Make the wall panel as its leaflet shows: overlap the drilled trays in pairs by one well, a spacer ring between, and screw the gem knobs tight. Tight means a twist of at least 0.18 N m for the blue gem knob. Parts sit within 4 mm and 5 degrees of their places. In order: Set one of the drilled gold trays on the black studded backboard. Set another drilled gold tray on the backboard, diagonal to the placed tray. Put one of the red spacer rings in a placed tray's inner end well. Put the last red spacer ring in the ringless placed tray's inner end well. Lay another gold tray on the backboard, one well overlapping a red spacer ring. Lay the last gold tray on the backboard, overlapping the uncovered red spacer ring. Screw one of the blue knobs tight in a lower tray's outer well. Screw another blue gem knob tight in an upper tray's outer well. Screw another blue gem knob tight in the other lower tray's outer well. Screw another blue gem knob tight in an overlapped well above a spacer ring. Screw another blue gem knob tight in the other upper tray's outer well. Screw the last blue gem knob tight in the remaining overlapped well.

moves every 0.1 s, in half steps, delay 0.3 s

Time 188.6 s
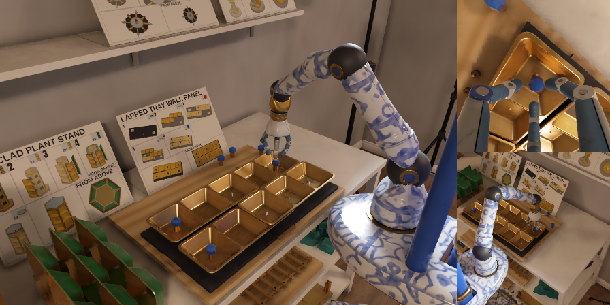C530 R545673553500600500579500439041t500472646i525514646m475514647e577569490

R459498531501402498500
R458500533500402500500
R456500532500400500500
R455500534500400500500
R455500534502402501500
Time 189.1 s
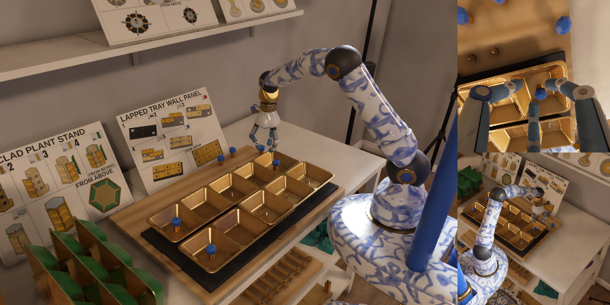C530 R536669560502600501599498511041t500472646i525514646m475514647e576572497

R455500534502400501500
R455500534502400501500
R455500534502400501500
R456500532503402504500
R456500532503402504500
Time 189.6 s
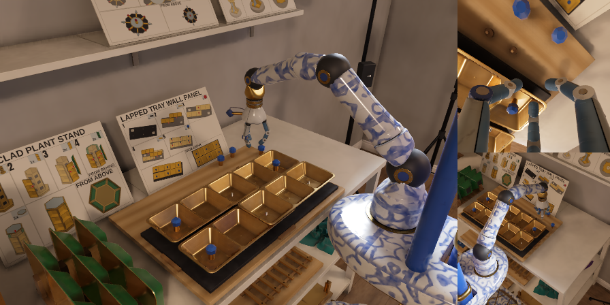C530 R524669569502600502551497586041t500472646i525514646m475514647e573581508

R461502530502402501500
R467506528502404501500
R468516525502424501500
R469526523502452501500
R477534516502476501500
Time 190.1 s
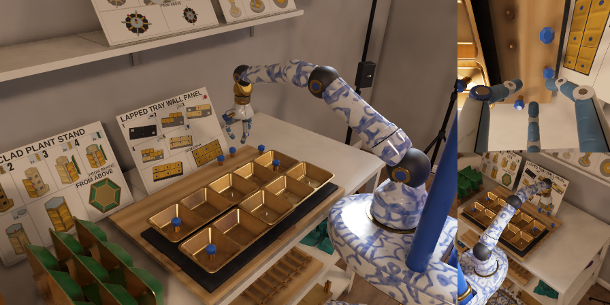C530 R513669578499600503463496593041t500472646i525514646m475514647e570594519

R489534508
R498522504
hold
R500500500
hold
